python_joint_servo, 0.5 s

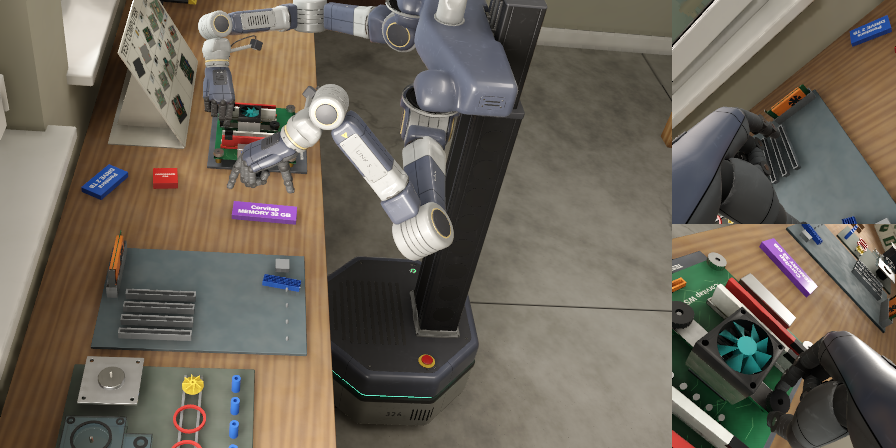R joints 32 76 -77 66 106 -82 -69, 527 -95 58, 0 0 -100, -18 98 0, 7, tips 13 30 124, 17 60 125, 6 44 65, -9 40 58, -21 40 52. L joints 80 83 -47 103 80 -97 15, 431 396 251, 1 1 -100, -100 0 -1, 72, tips 15 13 123, 15 -106 123, 6 -43 74, -10 -40 66, -21 -39 59. Torso joints 463. Base. Camera 445 1673 1293, -10 -74 -66, -99 4 11
right.servo_j([0.551, 1.334, -1.340, 1.157, 1.858, -1.432, -1.196])
right.gripper.move(0.007)
right.move_thumb(0.013, 0.030, 0.124)
right.move_index(0.017, 0.060, 0.125)
right.move_middle(0.006, 0.044, 0.065)
right.move_ring(-0.009, 0.040, 0.058)
right.move_little(-0.021, 0.040, 0.052)
left.servo_j([1.405, 1.452, -0.825, 1.791, 1.392, -1.699, 0.258])
left.gripper.move(0.072)
left.move_thumb(0.015, 0.013, 0.123)
left.move_index(0.015, -0.106, 0.123)
left.move_middle(0.006, -0.043, 0.074)
left.move_ring(-0.010, -0.040, 0.066)
left.move_little(-0.021, -0.039, 0.059)
torso.move(0.463)
base.move(0.000, 0.000, 0.000)

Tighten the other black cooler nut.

right.servo_j([0.594, 1.319, -1.344, 1.229, 1.814, -1.358, -1.055])
right.gripper.move(0.000)
right.move_thumb(0.021, 0.068, 0.106)
right.move_index(0.022, 0.026, 0.106)
right.move_middle(0.006, 0.045, 0.063)
right.move_ring(-0.010, 0.041, 0.057)
right.move_little(-0.021, 0.041, 0.051)
left.servo_j([1.404, 1.452, -0.826, 1.790, 1.391, -1.698, 0.257])
left.move_thumb(0.015, 0.012, 0.123)
left.move_index(0.015, -0.106, 0.124)
